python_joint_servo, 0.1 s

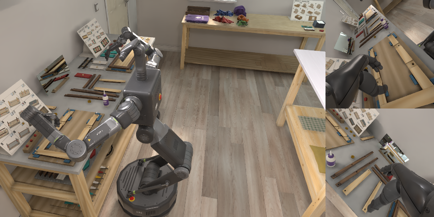R joints 13 81 34 120 97 -98 12, 329 -397 274, 0 0 -100, 95 30 0, 96, tips 15 -12 123, 21 106 124, 4 106 125, -13 107 122, -28 104 102. L joints 68 56 -43 87 107 -96 -55, 458 299 155, -1 0 -100, -7 100 0, 47, tips 15 -16 125, 24 -77 126, 6 -77 126, -10 -40 66, -21 -39 59. Torso joints 295. Base. Camera -346 1189 1119, 14 -77 -62, -98 -19 1
right.servo_j([0.235, 1.410, 0.593, 2.088, 1.687, -1.704, 0.217])
right.gripper.move(0.096)
right.move_thumb(0.015, -0.012, 0.123)
right.move_index(0.021, 0.106, 0.124)
right.move_middle(0.004, 0.106, 0.125)
right.move_ring(-0.013, 0.107, 0.122)
right.move_little(-0.028, 0.104, 0.102)
left.servo_j([1.186, 0.980, -0.749, 1.513, 1.870, -1.683, -0.962])
left.gripper.move(0.047)
left.move_thumb(0.015, -0.016, 0.125)
left.move_index(0.024, -0.077, 0.126)
left.move_middle(0.006, -0.077, 0.126)
left.move_ring(-0.010, -0.040, 0.066)
left.move_little(-0.021, -0.039, 0.059)
torso.move(0.295)
base.move(0.000, 0.000, 0.000)

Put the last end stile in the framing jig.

left.servo_j([1.266, 0.907, -0.754, 1.556, 1.848, -1.687, -0.796])
left.move_thumb(0.015, -0.015, 0.125)
left.move_index(0.024, -0.078, 0.126)
left.move_middle(0.006, -0.077, 0.125)
left.move_little(-0.021, -0.039, 0.060)
